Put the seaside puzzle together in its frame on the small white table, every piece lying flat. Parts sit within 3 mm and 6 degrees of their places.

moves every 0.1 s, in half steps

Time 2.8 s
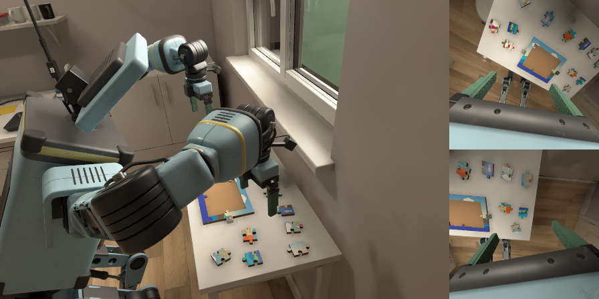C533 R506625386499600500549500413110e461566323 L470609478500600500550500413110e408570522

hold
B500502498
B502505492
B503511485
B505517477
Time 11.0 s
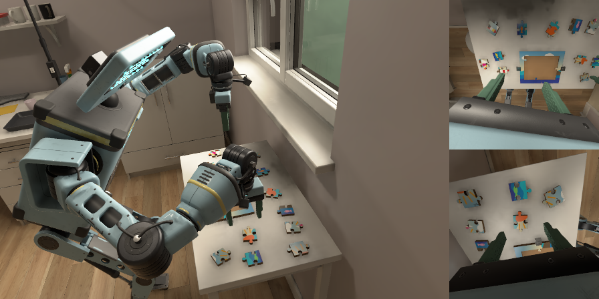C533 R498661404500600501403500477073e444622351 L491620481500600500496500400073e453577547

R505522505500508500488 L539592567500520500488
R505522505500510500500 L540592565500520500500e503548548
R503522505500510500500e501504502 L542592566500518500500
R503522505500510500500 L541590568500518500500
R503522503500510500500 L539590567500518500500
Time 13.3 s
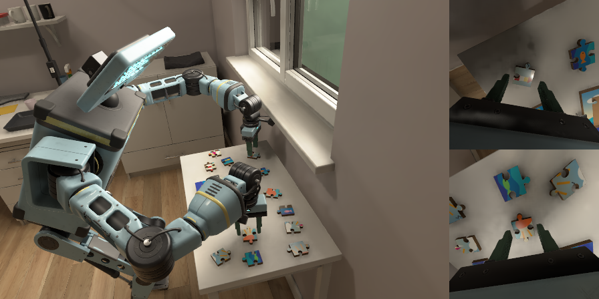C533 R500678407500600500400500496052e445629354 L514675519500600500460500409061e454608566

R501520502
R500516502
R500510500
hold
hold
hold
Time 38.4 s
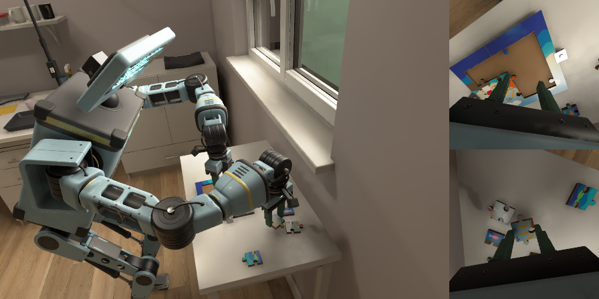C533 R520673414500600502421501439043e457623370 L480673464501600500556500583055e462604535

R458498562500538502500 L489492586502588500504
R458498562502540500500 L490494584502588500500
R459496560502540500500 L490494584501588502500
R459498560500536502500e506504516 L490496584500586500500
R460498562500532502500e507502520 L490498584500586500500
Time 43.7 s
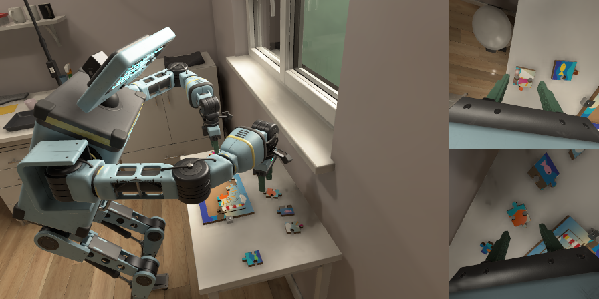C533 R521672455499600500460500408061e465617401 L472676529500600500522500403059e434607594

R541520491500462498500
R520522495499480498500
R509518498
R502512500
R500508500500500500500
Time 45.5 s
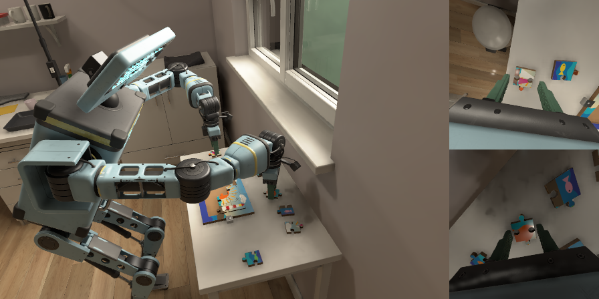C533 R525681454500600500471500404051e465621406 L472676529500600500522500403059e434607594

hold
hold
R500500500500500500484
hold
hold
hold
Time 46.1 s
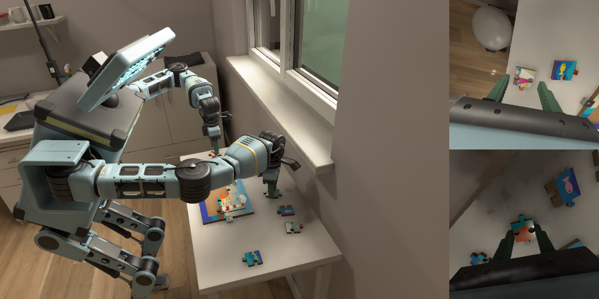C533 R525682454500600500471500404043e465621406 L472676529500600500522500403059e434607594

R500494500
R500486500
R496480501500492500500
R489482502500480502500
R481484502497458503500
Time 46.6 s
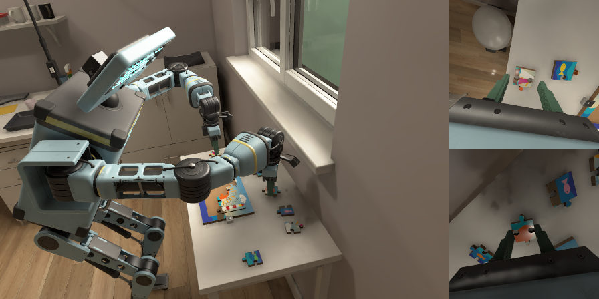C533 R524678454499600500482499402043e465620405 L472676529500600500522500403059e434607594

R468486503497430503500e501488478
R462488503499414504500e499488469
R458488502499410504500e501490471
R458490504499408504500
R458490504499408506500
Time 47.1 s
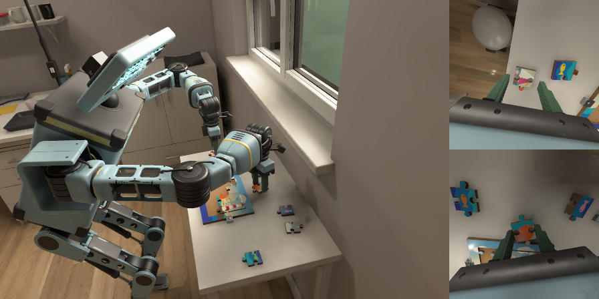C533 R513674455498600498559499419043e465618398 L472676529500600500522500403059e434607594

R458492504499408506500
R459492507501408504500
R458494504501408504500e497492479
R458496504501408504500e497490479
R460496505501408504500e496494481
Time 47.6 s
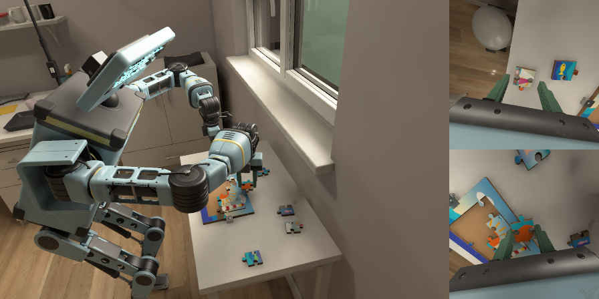C533 R501673456498600497600502493043e464616392 L472676529500600500522500403059e434606594

R460498505501408504500e497498485
R460498505501408504500e497498485
R458500504501408504500e498500489
R457500506501408504500e497500487
R459500507503408505500e497498487
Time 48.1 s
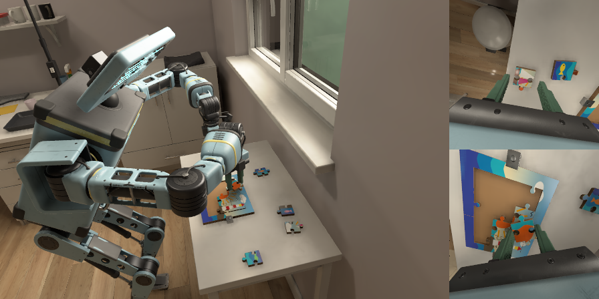C533 R490672458498600497570504571043e464616388 L472676529500600500522500403059e434606594

R458504504501408504500e497500487 L500502500
R458502504501408504500e498500491
R460504505501410504500e499502496
R464506506501418504500e499502496
R470508503501434502500e499502496
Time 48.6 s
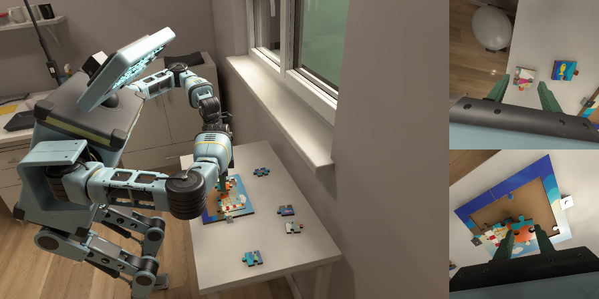C533 R480673459498600497496503600043e463616386 L472676529500600500522500403059e434607594

R481510502501454502500
R490512500501476502500
R496514501500492500500
R500512500
R500506500500500500500
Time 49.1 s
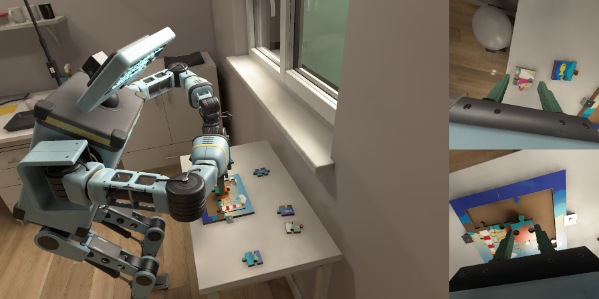C533 R478676459498600497480503598043e463618386 L472676529500600500522500403059e434607594

R500502500
hold
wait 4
R502502500 L500502500
R504502501
R504504501 L500506500
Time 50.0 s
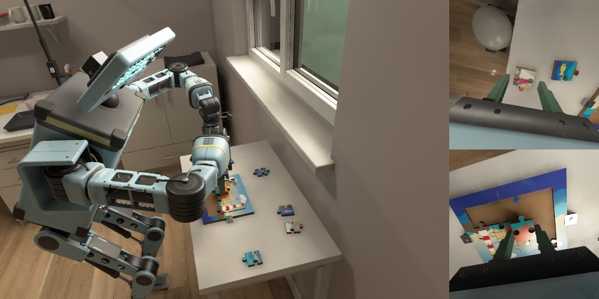C533 R478677459497600497480503598043e463618386 L472677529500600500522500403059e434607594

R502504500 L500508500
R500506500 L500510500
R498506500 L500510500500500500492
R498506500502500499500 L500510500
R498508500502500499500 L500510500
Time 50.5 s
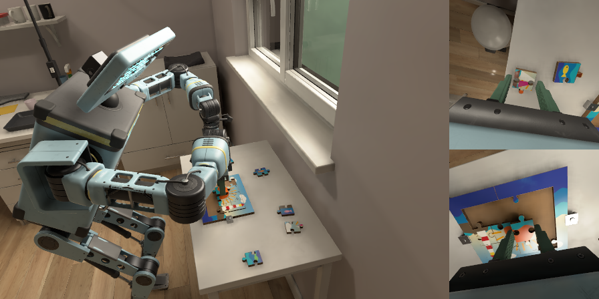C533 R478678459499600498481501598043e463619385 L472679529500600500522500403051e434608594

R498510500502500499500 L500508500
R498512500502500499500 L500508500
L500506500
R498508500 L502504500
L502502500
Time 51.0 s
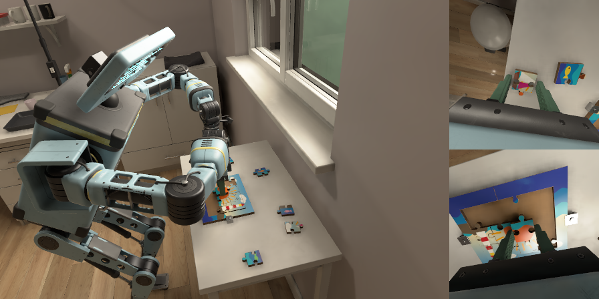C533 R478678459500600499481501598043e463619385 L472681529500600500522500403051e434609594

hold
hold
R498508500502500500510 L500500500500500500484
R498508500502500500506
hold
hold
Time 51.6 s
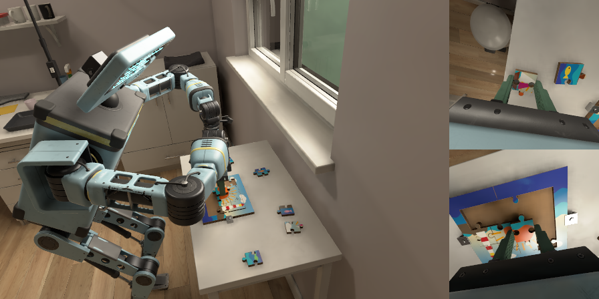C533 R478678459500600500481500598043e463619384 L472681529500600500522500403043e434609594

hold
R500508500
R500498500 L500494500
R500488500 L500484500
R498486510 L501480496502496500500
